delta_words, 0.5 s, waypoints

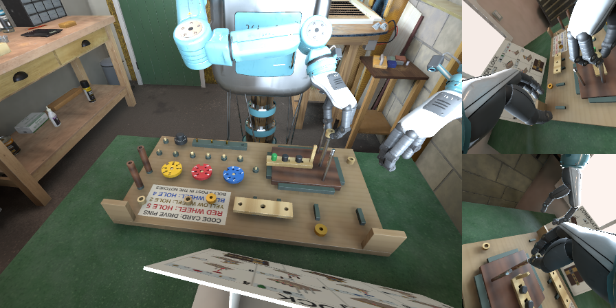R 242 343 470, 2 100 -6, 39 -6 -92, 7, tips 16 37 124, 23 55 124, 5 62 125. L 323 319 337, 0 100 0, 89 0 45, 42, tips 15 -18 125, 24 -75 126, 6 -75 125. Base. Camera 1306, -2 66 75, 100 3 0

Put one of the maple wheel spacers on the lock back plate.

R right 2 down 2 away 4 tipaway 1 ccw 12 tipleft 4 close 7t497510496i501501500m500491496 L right 0 open 1t500500500i500500500m500500500 B500500500
